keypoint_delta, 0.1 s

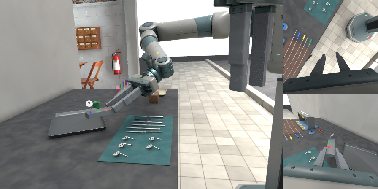R -108 212 691, -74 43 -51, -57 0 82, 36. L 176 71 346, 1 100 0, 84 -1 54, 44. Camera 322, -1 24 97, 100 4 0

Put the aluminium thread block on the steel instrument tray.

R455510550490497510503497496 L500500500
